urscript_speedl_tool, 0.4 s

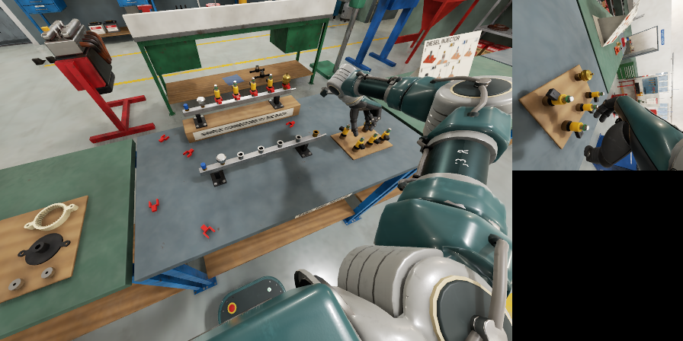R 410 438 518, 26 84 -48, 89 -1 46, 53, tips 15 13 124, 23 80 125, 6 80 125, -10 40 66, -21 39 60. Base. Camera 552, 0 80 59, 100 0 0

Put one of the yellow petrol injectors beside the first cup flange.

speedl(in_tool([0.035, 0.017, 0.072, 0.02, -0.02, 0.01]), a=5)
rq_move(154)
set_thumb([-0.001, 0.020, 0.001])
set_index([0.001, -0.021, 0.000])
set_middle([0.000, -0.020, 0.000])
set_ring([0.000, 0.000, 0.000])
set_little([0.000, 0.000, 0.000])
set_base([0.000, 0.000, 0.000])
